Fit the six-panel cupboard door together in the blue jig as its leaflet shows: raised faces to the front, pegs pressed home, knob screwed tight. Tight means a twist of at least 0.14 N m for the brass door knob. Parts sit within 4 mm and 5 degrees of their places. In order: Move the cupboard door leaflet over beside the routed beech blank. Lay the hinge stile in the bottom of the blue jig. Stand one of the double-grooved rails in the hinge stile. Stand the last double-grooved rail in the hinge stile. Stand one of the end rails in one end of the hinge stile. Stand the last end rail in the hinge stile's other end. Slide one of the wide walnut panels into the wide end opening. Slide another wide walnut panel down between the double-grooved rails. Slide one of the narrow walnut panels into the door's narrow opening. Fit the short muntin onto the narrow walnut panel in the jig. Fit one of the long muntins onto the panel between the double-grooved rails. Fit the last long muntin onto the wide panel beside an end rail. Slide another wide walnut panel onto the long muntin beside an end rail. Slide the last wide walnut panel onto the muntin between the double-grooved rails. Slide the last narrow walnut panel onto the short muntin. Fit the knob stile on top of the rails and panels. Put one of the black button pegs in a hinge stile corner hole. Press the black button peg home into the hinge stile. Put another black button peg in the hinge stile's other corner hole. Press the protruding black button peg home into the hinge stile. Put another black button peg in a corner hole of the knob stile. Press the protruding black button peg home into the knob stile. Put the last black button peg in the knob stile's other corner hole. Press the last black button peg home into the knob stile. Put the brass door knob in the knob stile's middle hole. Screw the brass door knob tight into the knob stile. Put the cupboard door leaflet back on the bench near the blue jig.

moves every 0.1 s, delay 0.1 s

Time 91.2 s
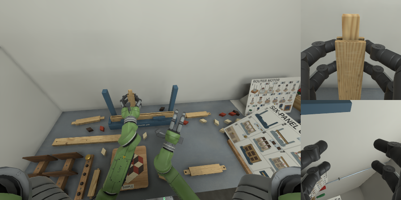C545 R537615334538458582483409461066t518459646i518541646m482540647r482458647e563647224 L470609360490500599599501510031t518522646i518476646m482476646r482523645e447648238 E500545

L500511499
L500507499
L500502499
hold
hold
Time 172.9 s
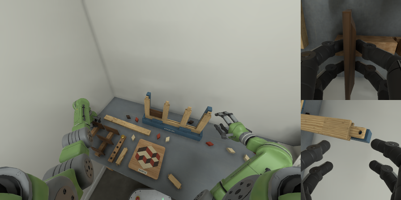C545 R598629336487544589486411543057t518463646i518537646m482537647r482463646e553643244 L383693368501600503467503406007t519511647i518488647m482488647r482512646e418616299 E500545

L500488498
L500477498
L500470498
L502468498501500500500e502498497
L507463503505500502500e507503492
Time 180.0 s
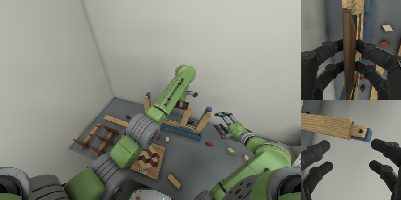C545 R598629336487544589486411543057t518463646i518537646m482537647r482463646e551643244 L543626365509599515465517408007t519511647i518488647m482488647r482511646e491587296 E500545

L500500505490500503500e510472521
L500499502494500502500e506485513
hold
hold
L498498498501500499500
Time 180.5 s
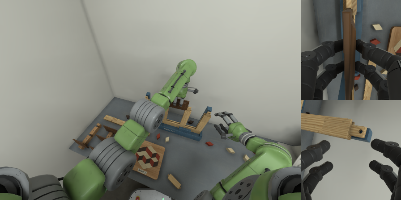C545 R598629335487544589486411543057t518463646i518537646m482537647r482463646e551643244 L544626367504600502464503407007t519511647i518488647m482488647r482511646e495575304 E500545

hold
hold
L499511499500500501500
L499523499500499502500
L498531498503499501500
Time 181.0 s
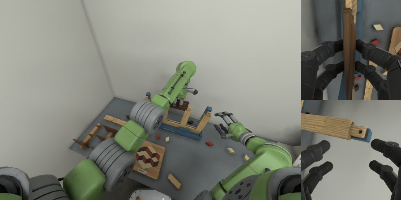C545 R598629336487544589486411543057t518463646i518537646m482537647r482463646e552643244 L544630367504600502464503407007t519511647i518488647m482488647r482511646e495577304 E500545

L498533497508500499500
L498536496511500497500
L498536496512500496500
L497535497512500496500
L498534498511500496500i500525487r500479490
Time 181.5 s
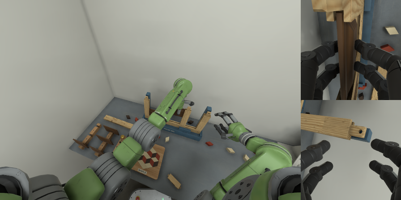C545 R598629336487544589486411543057t518463646i518537646m482537647r482463646e552643244 L544648367507598517465519408007t519510646i518487647m482488647r482511646e492597297 E500545

L499533499509500497500
L499532499506500498500
L499528499
Re500499500 L499524499t500486493m500525486r500481491e498515497
L499516500502500499500
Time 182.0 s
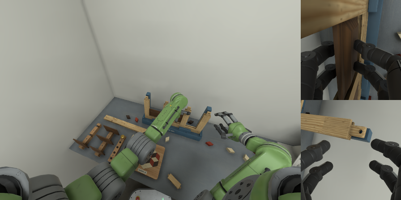C545 R598629336487544589486411543057t518463646i518537646m482537647r482463646e552643245 L544664367511596527466529411007t519509646i518486648m482487647r482510645e488612290 E500545

L499511500
L499508499
L500508500
L500509500500500500500
Lt499487495i500527486r500482493
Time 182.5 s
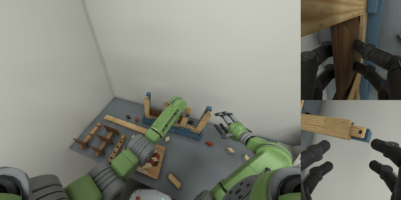C545 R598629336487544589486411543057t518463646i518537646m482537647r482463646e552642245 L544670367511595528466530411007t519509645i518486648m482487647r482510645e488615290 E500545

hold
hold
Lt500490496i500521490m500520490r500486495
Lt500496498i500507497m500507497r500495498
Lt500501500i500499500m500499500r500501500
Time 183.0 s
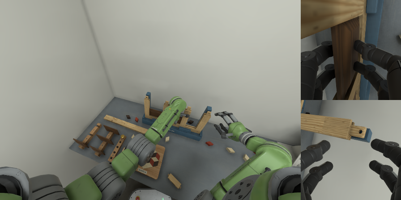C545 R598629336487544589486411543057t518463646i518537646m482537647r482463646e552642245 L544670367511595528466530411008t518510646i518486648m482487647r482510645e488615290 E500545

Lt500501500i500499500m500499500
L499500500500500500500t500502500i500499500m500499500r500502500
L499500499t500502500i500498500m500498500r500502500
Lt500506500i500494499m500494499r500505500
Lt500511500i500492499m500492499r500511501
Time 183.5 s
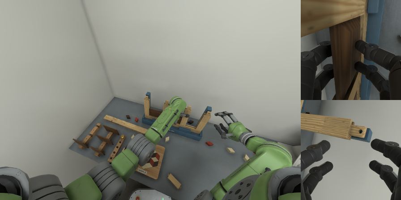C545 R598629336487544589486411543057t518463646i518537646m482537647r482463646e552642244 L544670367511596528466530411014t518513646i518483648m482484648r482514645e488615290 E500545

Li500494499
Lt500505501r500506501
hold
hold
hold
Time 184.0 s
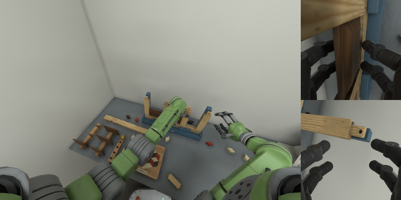C545 R598629336487544589486411543057t518463646i518537646m482537647r482463646e551642244 L544671367511595528466530411030t518523647i518477647m482477647r482524646e488615290 E500545

L498486498t500504500i500496500m500496500r500503500
L498474497
L497468493m500497500r500503500
L495471487
L490479474
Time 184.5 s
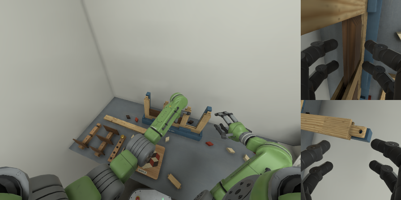C545 R598629336487544589486411543057t518463646i518537646m482537647r482463646e551642244 L543660365511595528466530411038t518527647i518473647m482473647r482526647e488614289 E500545

L484489463
L475497460498500501500
L467500465497500501500
L458504476497499502500
L451507486496499502500
